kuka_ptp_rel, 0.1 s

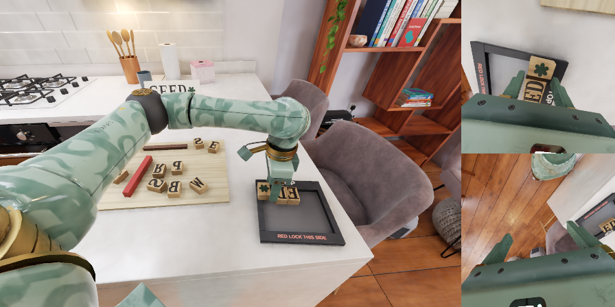R joints 125 56 -78 125 -110 138 -157, 341 -230 254, 0 0 -100, 0 100 0, 110. L joints 97 34 -89 101 123 -109 43, 488 135 44, -1 0 -100, 86 51 -1, 54. Torso joints 297. Base. Head 34 39. Camera 154 48 433, 64 43 -63, 56 -83 0

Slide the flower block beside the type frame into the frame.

L: PTP_REL {A1 -0.05, A2 1.19, A3 -0.04, A4 1.25, A5 -0.10, A6 0.09, A7 0.02}
